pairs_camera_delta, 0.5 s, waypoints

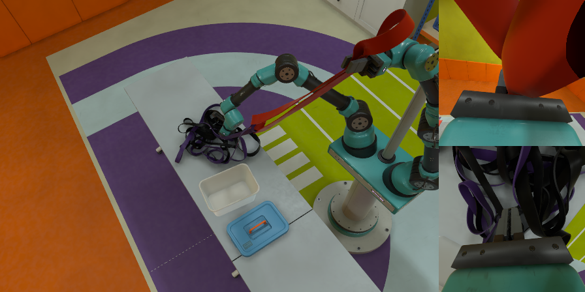R 20 -71 2049, -31 37 87, 46 -75 48, 3. L 359 -225 993, -90 27 -35, -43 -74 52, 12. Camera 1805, -10 -53 -84

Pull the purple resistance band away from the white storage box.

R: position x=-29 y=-22 z=+12 rotation rx=+1.8 ry=+1.7 rz=-1.4 grip=-3 | L: position x=+41 y=+4 z=-38 rotation rx=-1.0 ry=-3.5 rz=-2.8 grip=-5
